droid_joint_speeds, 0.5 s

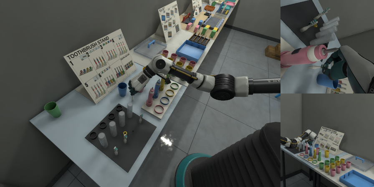R joints 51 20 54 45 -70 -80, 683 -355 81, 38 -17 -91, 52 85 6, 0, tips 15 37 124, 16 57 125, 7 45 63, -10 43 56, -22 42 51. Torso joints 341. Base. Camera 659 130 643, -2 -65 -76, -100 -6 8

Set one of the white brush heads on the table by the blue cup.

[0.02, -0.01, -0.07, -0.01, 0.03, -0.04, 1.00, 0.000, 0.000, 0.000, 0.000, 0.000, 0.000, 0.000, 0.000, 0.000, 0.000, 0.000, 0.000, 0.000, 0.000, 0.000, 0.000, 0.000, 0.000, 0.000]
